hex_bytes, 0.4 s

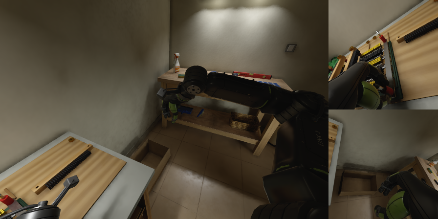R 26 323 437, 0 100 -1, -50 1 87, 30, tips 15 24 124, 24 69 125, 6 69 125, -10 40 66, -21 39 59. L -349 509 106, -3 100 0, 99 3 -15, 18, tips 15 -29 124, 24 -61 126, 6 -63 125, -10 -43 56, -22 -42 51. Base. Camera 585, 0 54 84, 100 0 0

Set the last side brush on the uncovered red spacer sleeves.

800800800800800800AFD80080080080080080080080080080080080080080080097171B72F7E580187B5878008D58007F171D7FC80071D7FF80281884680682884A800800800
